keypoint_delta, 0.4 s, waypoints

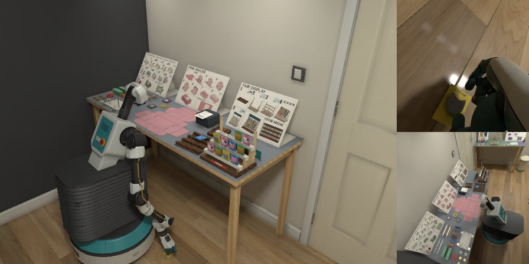R -199 1759 1612, -13 98 13, 71 18 -69, 23, tips 17 20 106, 17 74 108, 6 43 74, -10 40 66, -22 39 60. Base. Camera 1798, 0 47 88, 100 0 0

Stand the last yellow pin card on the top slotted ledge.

R494525496498499503504501497t500500500i500500500m500500500r500500499l500500500
